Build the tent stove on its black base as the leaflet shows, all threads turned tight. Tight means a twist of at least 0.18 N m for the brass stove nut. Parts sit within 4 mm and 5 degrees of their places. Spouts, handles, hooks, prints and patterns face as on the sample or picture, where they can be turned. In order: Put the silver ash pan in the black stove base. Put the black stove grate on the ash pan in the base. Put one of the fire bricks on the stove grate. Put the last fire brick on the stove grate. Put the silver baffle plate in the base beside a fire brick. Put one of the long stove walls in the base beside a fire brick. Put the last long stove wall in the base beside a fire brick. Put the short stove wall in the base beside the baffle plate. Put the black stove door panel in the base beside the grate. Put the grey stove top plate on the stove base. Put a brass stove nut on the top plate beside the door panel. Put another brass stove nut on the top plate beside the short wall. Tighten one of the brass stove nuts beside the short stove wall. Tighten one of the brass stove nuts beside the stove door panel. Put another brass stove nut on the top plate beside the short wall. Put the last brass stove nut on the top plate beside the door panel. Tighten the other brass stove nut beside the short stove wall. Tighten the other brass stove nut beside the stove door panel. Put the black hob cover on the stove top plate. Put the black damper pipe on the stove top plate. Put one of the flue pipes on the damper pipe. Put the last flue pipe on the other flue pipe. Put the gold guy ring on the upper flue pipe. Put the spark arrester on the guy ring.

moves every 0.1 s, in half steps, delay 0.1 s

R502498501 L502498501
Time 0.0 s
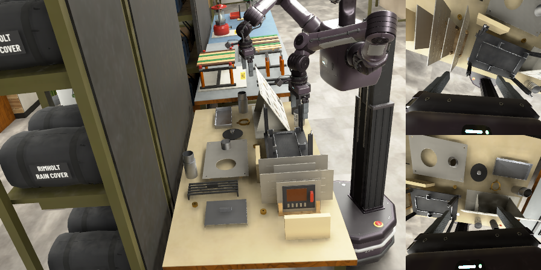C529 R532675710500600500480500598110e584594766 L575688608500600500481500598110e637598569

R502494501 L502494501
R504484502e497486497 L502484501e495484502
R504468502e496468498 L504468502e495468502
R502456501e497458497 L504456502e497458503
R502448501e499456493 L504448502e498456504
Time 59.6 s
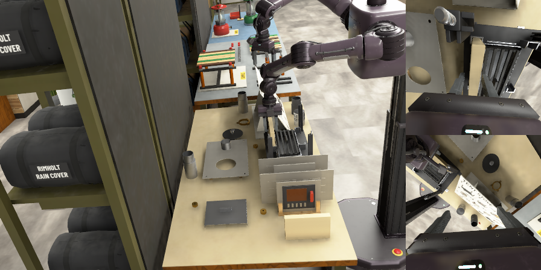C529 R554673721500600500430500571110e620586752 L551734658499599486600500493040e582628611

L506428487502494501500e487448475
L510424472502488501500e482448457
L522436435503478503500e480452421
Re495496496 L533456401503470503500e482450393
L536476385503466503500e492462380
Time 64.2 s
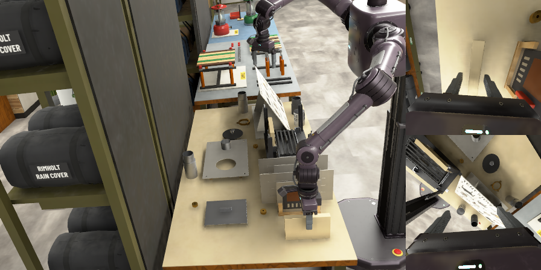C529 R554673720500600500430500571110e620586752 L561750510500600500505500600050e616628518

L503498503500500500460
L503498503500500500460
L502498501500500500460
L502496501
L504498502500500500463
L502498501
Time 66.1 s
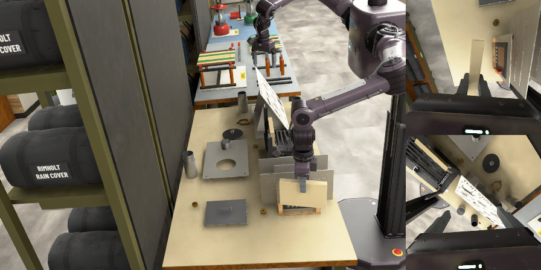C529 R555673720500600500430500571110e620586752 L559713519500600500531500595020e628617512

L468424597500528500500
L466442607500528500500e436466531
L465456614500528500500e427448542
L466466616500528500500e426456548
L469472620500528500500e427460555
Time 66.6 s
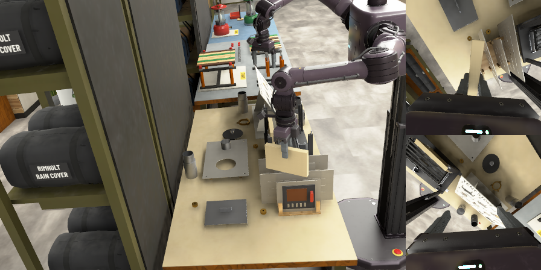C529 R554673720500600500430500571110e620586752 L549695545500600500556500583020e616609518

L476476623502528501500e428460564
L485476622502528501500e437468564
L497476621500528500500e444476563
L507474621500528500500e450466570
L521474621502528501500e458464569
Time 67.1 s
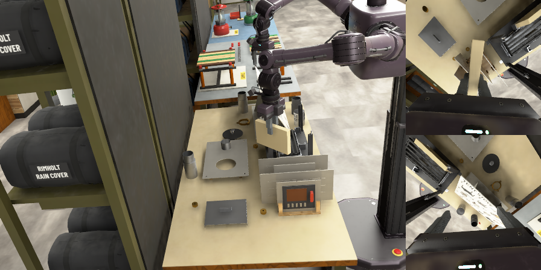C529 R554673720500600500430500571110e620586752 L543689579500600500576500565020e598599534

L533476618502528501500e465474563
L544476613500528500500e468480562
L554476611500528500500e475468566
L563476604502528501500e483462567
L570478599500528500500e485474563
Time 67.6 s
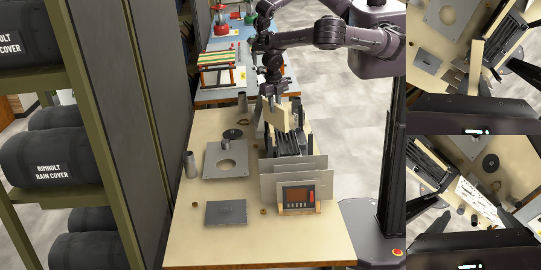C529 R554673721500600500430500571110e620586752 L551683609500600500590500544020e589590551

L575482597500526500500e482486564
L578488596503526499500e483490569
L579498594503528499500
L577510593500528500500
L569536585500528500500
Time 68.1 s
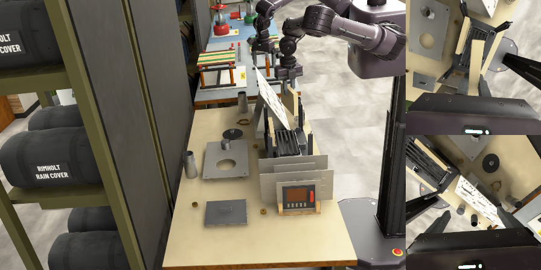C529 R554673721500600500430500571110e620586752 L573679640500600500599500516020e585585571

L557564569500526500500
L535592540502520501500e484546561
L514610513503512499500e482564540
L503614497503506499500e482578527
L501608494
